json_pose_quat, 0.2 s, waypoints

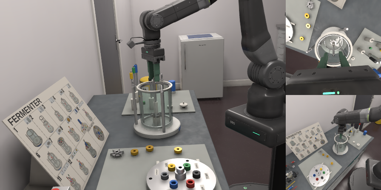R 491 -187 230, 1 1 -100, -1 -100 -1, 36. Base. Camera 985 719 512, -41 -85 -32, -89 46 -8
{"arm": {"position": [0.491, -0.187, 0.230], "rotation": [0.003, -1.000, 0.007, -0.003], "gripper": 0.036}, "base": [0.000, 0.000, 0.000]}

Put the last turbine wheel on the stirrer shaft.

{"arm": {"position": [0.521, -0.174, 0.264], "rotation": [0.003, -1.000, 0.007, 0.002], "gripper": 0.058}}
